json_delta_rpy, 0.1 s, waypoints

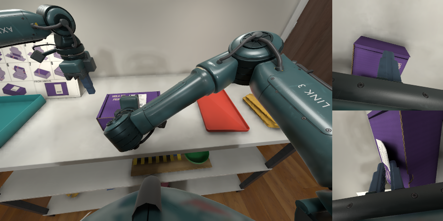R 468 68 900, 91 3 -42, -42 0 -91, 11. L 525 226 944, 3 1 -100, 100 5 3, 0. Base. Head -6 42. Camera 112 -9 1191, 74 -8 -67, -10 -99 0

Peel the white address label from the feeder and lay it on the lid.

{"right": {"position": {"x": -22.3, "y": -8.7, "z": 11.9}, "rotation": {"roll": 0.0, "pitch": 0.1, "yaw": -0.1}, "grip": 0.16}, "left": {"position": {"x": 0.2, "y": 0.2, "z": 0.0}, "rotation": {"roll": 0.0, "pitch": 0.1, "yaw": 0.3}}, "base": {"forward": 0.0, "left": 0.3, "turn_left": 0.0}, "head": {"pan": 0.3, "tilt": -0.1}}
